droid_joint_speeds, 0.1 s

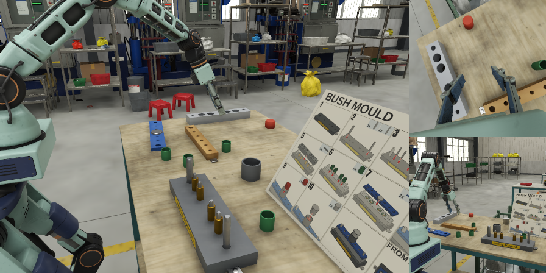R joints -17 45 6 76 -26 40 -132, 698 193 99, 40 -7 -91, -18 -98 -1, 78. Torso joints 353. Base. Camera 289 -852 431, 29 88 -38, 95 -32 -1

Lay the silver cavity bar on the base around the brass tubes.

[-0.20, 0.48, 0.16, -0.87, -0.05, 0.40, -0.24, 0.44, 0.000, 0.000, 0.000, 0.00]
